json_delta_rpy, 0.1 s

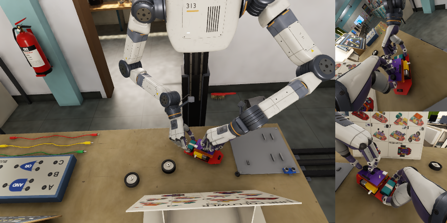R 381 -61 25, 17 51 -84, 96 -27 3, 33, tips 21 15 124, 16 83 125, 6 44 73, -10 40 65, -22 40 58. L 431 28 67, 5 -8 -100, 10 99 -8, 25, tips 15 -27 124, 24 -67 125, 6 -67 125, -10 -40 66, -21 -39 59. Base. Camera 932 -108 771, -72 -5 -70, -1 100 -7

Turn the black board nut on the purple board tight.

{"right": {"grip": 0.33}}
